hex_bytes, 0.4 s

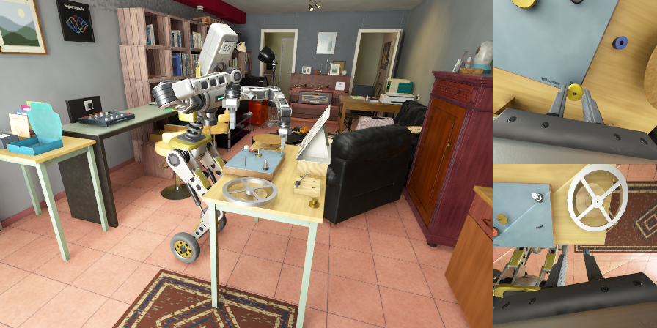R -53 283 1169, 0 100 0, -7 0 -100, 31. L 229 494 1523, 0 100 0, 19 0 98, 28. Base. Camera 581, 1 37 93, 100 -2 0

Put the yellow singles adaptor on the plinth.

800800800800800800B7483A79484E800800800D74800800800
